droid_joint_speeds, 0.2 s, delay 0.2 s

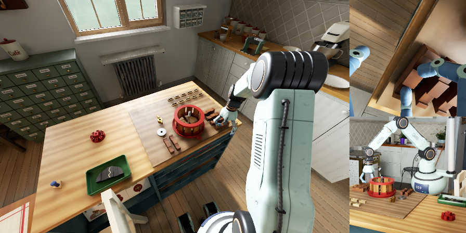R joints 31 33 97 7 42 -46, 426 -270 35, 0 0 -100, 99 17 0, 65, tips 0 -71 147, 22 11 131, -23 10 131. Torso joints 237. Base. Camera 50 184 664, 64 -22 -73, -33 -94 0

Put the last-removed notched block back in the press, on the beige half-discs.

[0.01, -0.07, 0.00, -0.01, 0.07, 0.01, 0.66, 0.000, 0.000, 0.000, 0.000, 0.000, 0.000, 0.000, 0.000, 0.000, 0.000, 0.000, 0.000, 0.00]
